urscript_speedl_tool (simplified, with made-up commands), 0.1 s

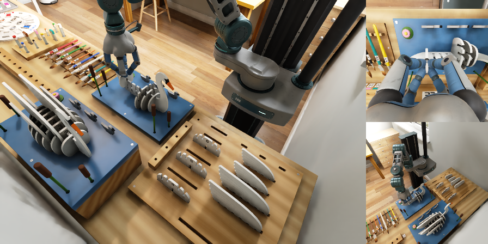R -184 512 616, 2 100 -1, 15 -1 -99, 8, tips 0 -14 155, 13 0 156, 0 13 156, -14 0 156. Base. Camera 1491, 5 80 60, 100 -7 0

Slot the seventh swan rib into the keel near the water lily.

speedl(in_tool([-0.003, -0.002, 0.067, 0.00, 0.00, 0.00]), a=5)
rq_move(255)
set_thumb([0.000, 0.000, 0.000])
set_index([0.000, 0.000, 0.000])
set_middle([0.000, 0.000, 0.000])
set_ring([0.000, 0.000, 0.000])
set_base([0.000, 0.000, 0.00])
